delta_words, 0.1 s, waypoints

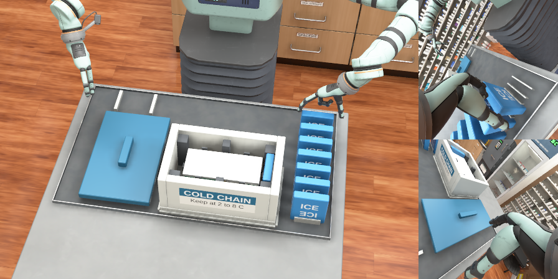R -340 1376 1382, -1 100 0, 29 0 -96, 81, tips 13 -16 101, 17 93 103, 3 95 103. L 331 1462 1336, 2 98 -18, 96 -7 -26, 64, tips 13 5 105, 16 -29 61, 3 -114 98. Base. Camera 1579, 0 76 65, 100 0 0

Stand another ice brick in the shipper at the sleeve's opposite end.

R left 1 tipaway 0t500500500i500501499m500500500 L right 1 down 9 near 1 tipnear 1 open 1t499500500i500501501m500501500 B500500500
